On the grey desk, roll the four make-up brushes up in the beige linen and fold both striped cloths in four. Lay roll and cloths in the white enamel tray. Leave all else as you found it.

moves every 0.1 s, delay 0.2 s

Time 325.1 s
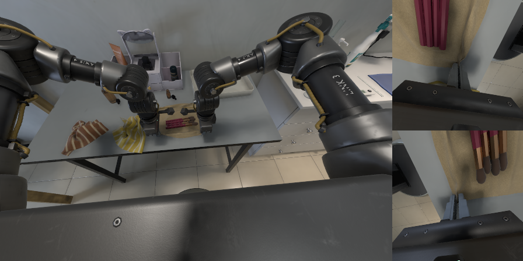C558 R504636331500600500490500600007e558540337 L449637327500600500510500400002e398536318 E495558

R500499495 L501499495499500500500
R500496498497500499500 L501497498497500500500
R500493501494500499500 L500494501494500500500
R500489504493500499500e502489499 L499492504493500500500
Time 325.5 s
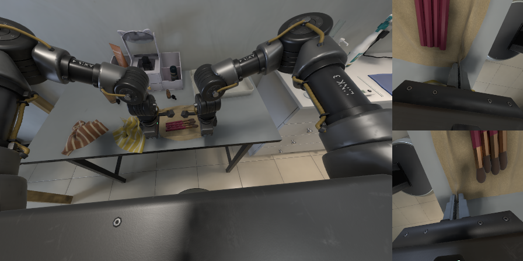C558 R504636328500600500490500600007e558540337 L450636324500600499510499400002e398536318 E495558

R500488506492500500500 L499491506492500499500
R499488508491500500500 L500491507491500499500
R499490510490500499500 L500492508490500499500
R499492513489500499500 L500494510489500499500
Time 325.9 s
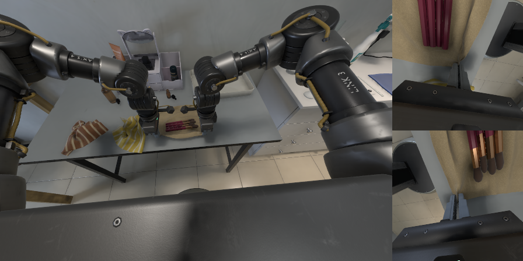C558 R504632329501600491490509599007e559537337 L450633325501600490510490401002e398534318 E495558

R499493514489500499500 L499495510490500499500
R499496509 L499497507493500499500
R499498503
L500499500500500500500
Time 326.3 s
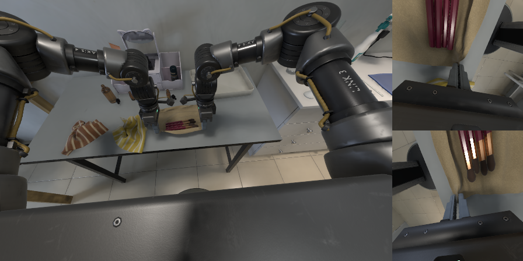C558 R504628334502597476490524597007e557536336 L450630329502597476510476403002e400534319 E495558

hold
hold
hold
hold
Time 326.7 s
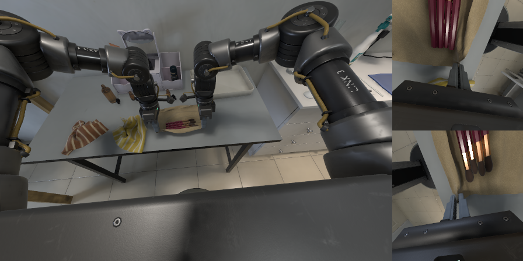C558 R503628335502597475490525596007e556536337 L449630330503597474509474404002e401534319 E495558

R501501500
L500500499
hold
hold
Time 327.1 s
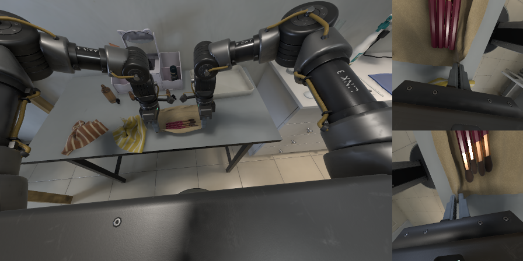C558 R503628335502597475490525596007e556536336 L449630330503597474509474404002e401534319 E495558

hold
R499501505496500499500 L499501504496500500500
R499501511493500499500 L498501509493500500500
R499503514491500499500e482499499 L498502512491500500500
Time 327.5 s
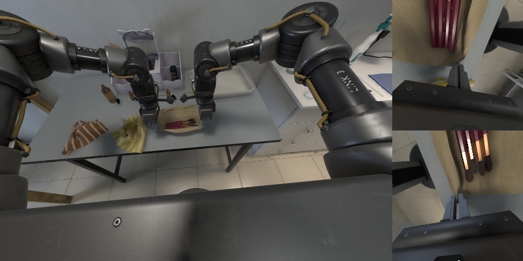C558 R504628335502597475490525596007e556536336 L449630330503597474509474404002e401534319 E495558

R499503515491500499500e478497498 L498503512491500499500
R499504514492500499500e474500497 L499504511492500499500
R500506514493500499500 L499504511493500499500
R500508514493500499500 L499505510493500500500
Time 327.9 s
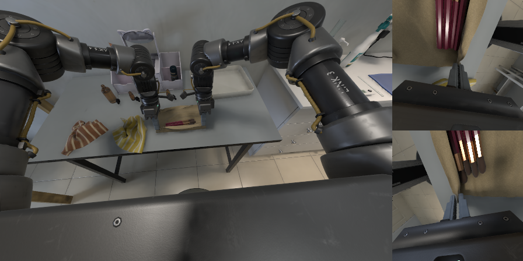C558 R503629340504593464491536593007e549536336 L449631334503593463509463407002e406536321 E495558

R500508514493500499500 L499506510493500500500
R499507512 L500506510
R499506511 L500504509
R499506509 L499503507
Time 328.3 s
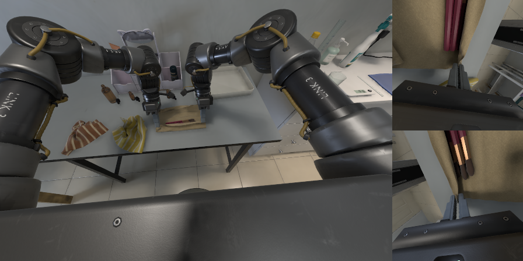C558 R503632345505589454491546588007e538540334 L448633338504589454509454412002e415539323 E495558

R499506507 L499503506
R499504505 L500503504
hold
hold
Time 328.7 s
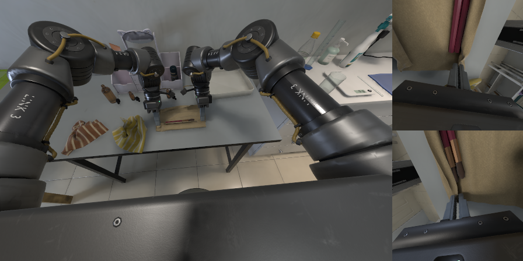C558 R502634349505588454491547588007e532543333 L448634342504588453509453412002e420541324 E495558

hold
hold
hold
R500500502 L499500502
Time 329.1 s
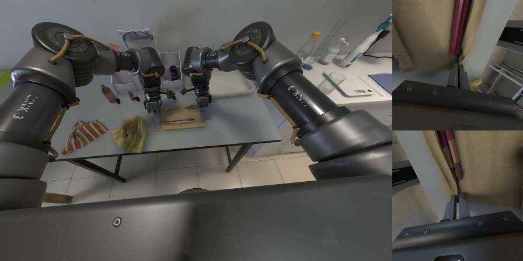C558 R502635350505589454491547588007e531544333 L448635342504588453509453412002e420542324 E495558

R500500504 L499500504
R499500505 L500501506
R499500506 L500501506
R500501506 L499501506
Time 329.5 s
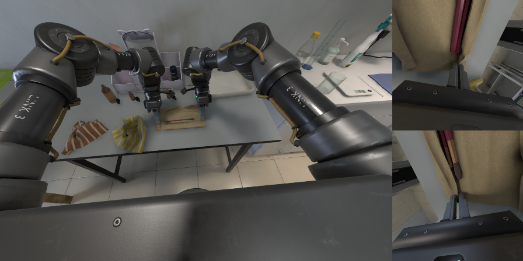C558 R502635351505589454491547588007e531544333 L448635343504588453509453412002e421542324 E495558

R500501506 L499500506
R499501505 L500500506
R499500505 L500500506
hold
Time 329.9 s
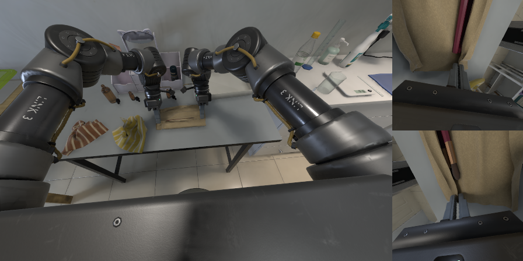C558 R502635354505589454491547588007e527546332 L448635346504588453509453412002e425543325 E495558

R500500501
L500500500
hold
hold
hold
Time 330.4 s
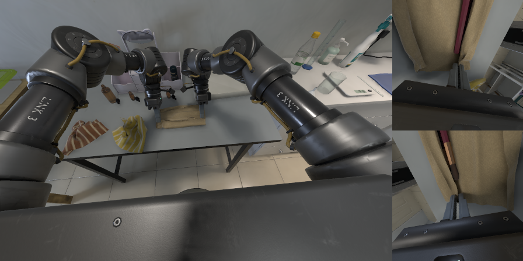C558 R502635355505589454491547588007e526546331 L447635347504588453509453412002e427543325 E495558

R500500500
R500502500 L500502500501500500500
R500503500501500501504 L500503500502500500510
R500503500 L500503500501500500506
R500501500501500500508 L500501500500500500509
hold
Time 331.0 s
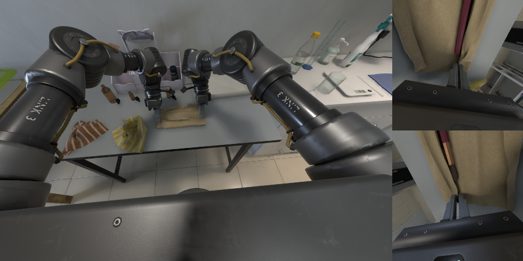C558 R502636355504589454491546588007e526547331 L448636347504589455509454411003e426543325 E495558

R500499500501500500500 L500499500501500500500
R500497502503500500500 L500498501503500500500
R501495504505500500500 L499495503505500500500
R501492505506500501500 L499492505506500500500
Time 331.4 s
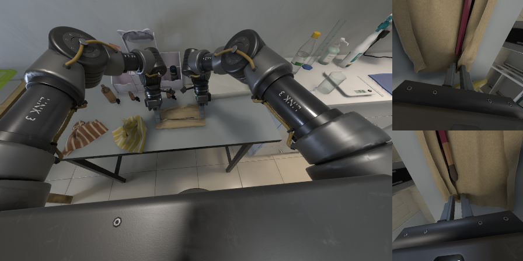C558 R502636355504589455491545589015e527547331 L448636347504589455509455411011e425544325 E495558

R500489507506500501503 L500489508506500501504
R500486513509500501500 L501487511509500501500
R499486519513500501500 L503485515513500501505
R499486524515500502500 L503486518515500501500
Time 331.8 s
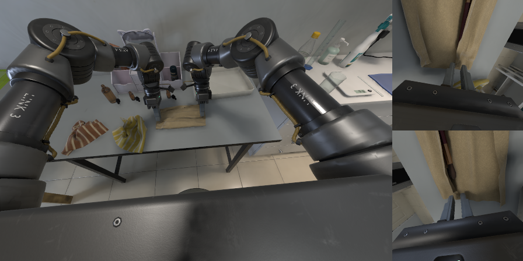C558 R502633357504593463491537592015e532542333 L447633350503593463509463408015e421540324 E495558

R499488526515500502500 L505489519515500501500
R500493525514500501500 L505494519513500501500
R499499524513500501506 L505498519513500501504
R499503522512500501500 L504502518512500501500
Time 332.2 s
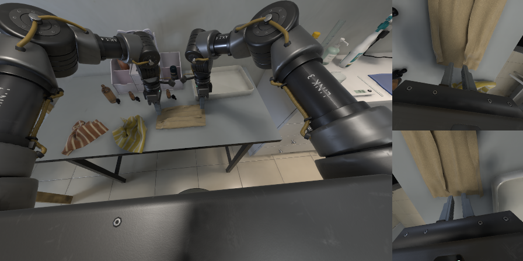C558 R502627367502598483490517598018e538536334 L449628357502598482509482402020e415534323 E495558

R499503521511500501500 L504503517512500501500e498496499
R499502513508500501500 L503502510508500501500
L501500504
hold
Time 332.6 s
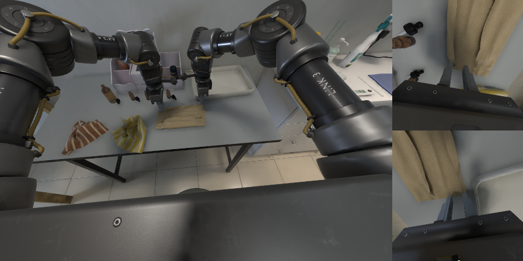C558 R501628376501600499490501599024e541535334 L451629364500600499510499400024e414533322 E495558

hold
hold
hold
hold
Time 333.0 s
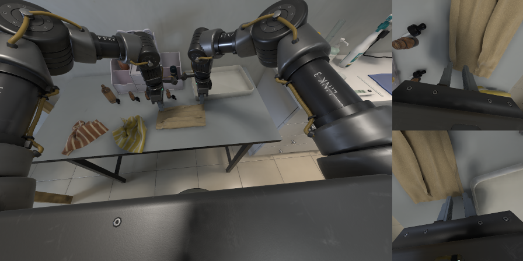C558 R501629376500600501490499600024e542535335 L450629364500600500510500400024e414532322 E495558

R501499499
hold
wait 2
R487500484500500500492 L507500490500500500492
R475500468500500500485 L513501481500500500485
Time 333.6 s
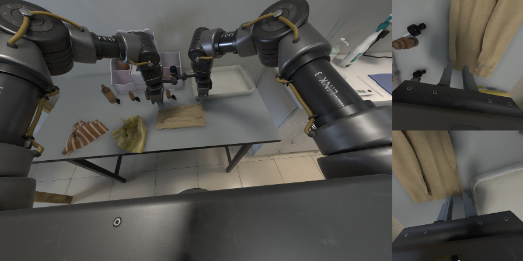C558 R501628376500600500490500600024e542535335 L450629364500600500510500400024e414532322 E495558

R470500462 L515501476
R474501466500500500491 L513500478500499500492
R479503472 L512501482
R485504477 L510503485
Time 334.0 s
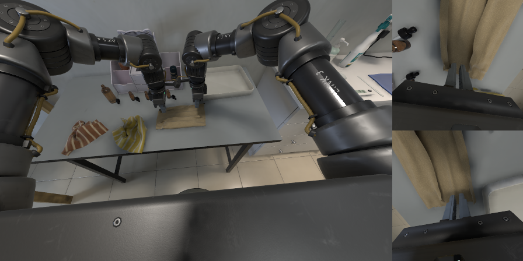C558 R494628366500600501490499600009e541534334 L454629358500600500510500400008e413532322 E495558

R490505482499500501500 L507505488
R493507485 L505507489
R495509489 L504509492
R497510493 L503510494
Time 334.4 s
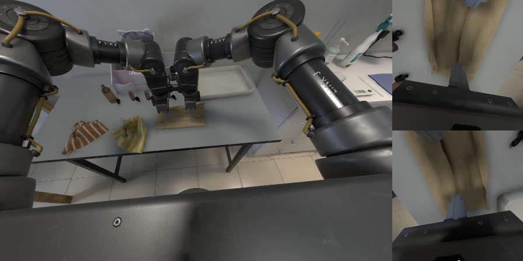C558 R487630356500600500490500600000e539535334 L458630352500600500510500401000e413533322 E495558

R498510496 L501510497
R500508498 L500508499
R500506500 L500507500
R500505500 L500505500
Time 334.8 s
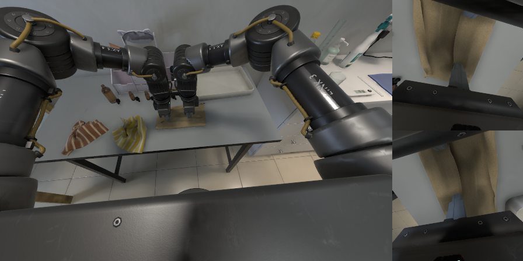C558 R486634353500600500490500600000e538538334 L460634349500600500510500401000e413535322 E495558

R500503500 L500503500
hold
hold
hold
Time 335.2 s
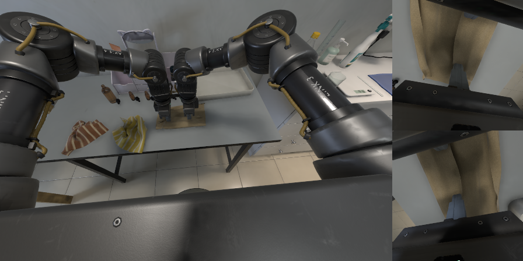C558 R486636353499600500490500600000e538539335 L459636350500600500511500401000e413537323 E495558

hold
R500501498 L500502497
R501501495 L501502494
R501501494e501498500 L501502493
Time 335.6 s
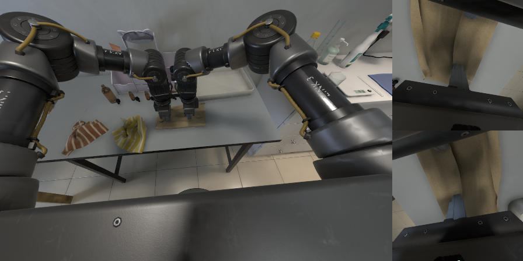C558 R486636353499600500490500599000e538539335 L459636350500600500511500401000e413537323 E495558

R501501493e498497499 L501502493
R501501494 L500502493
R501501493 L500502492
R501501494 L500502493
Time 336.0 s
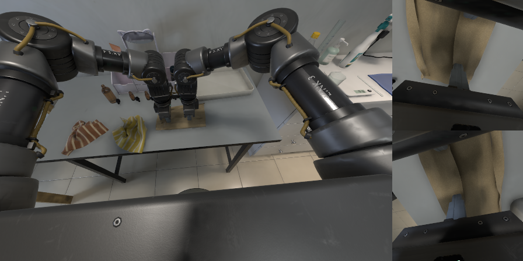C558 R486636351500600500490500600000e538538335 L460635348500600500511500401000e412537323 E495558

R501501494 L500502493e500498500
R501501494 L500502493e500498500
R501501494 L500502493
R500501496 L500502495
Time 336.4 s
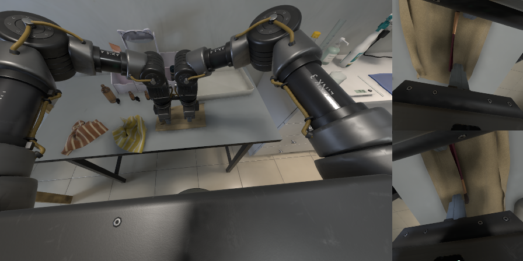C558 R486635349499600500490500599000e539537335 L460635345500600500511500401000e412536322 E495558

hold
hold
hold
R500497500 L500497500
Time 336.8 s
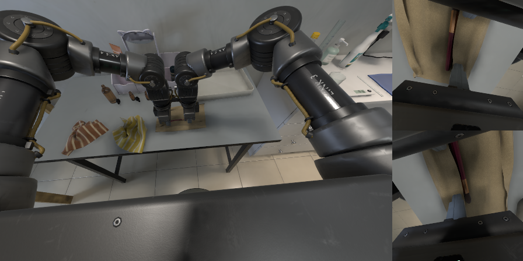C558 R486636347500600500490500600000e540538335 L460636343500600500511500401000e411536322 E495558

R500492500 L499493500
R501489501 L499489500
R503488503500500500510 L498488502500500500517
R510488514 L495489511
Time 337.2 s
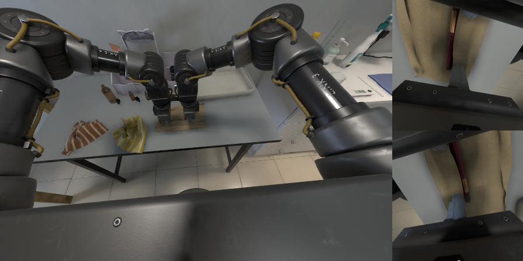C558 R486634347500600500490500600000e540537334 L460634343500600500511500401000e411535322 E495558

R518488528500500500518 L490490521500500500535
R526490540 L486491531
R528493545 L485493535500500500517
R524496541 L487496533
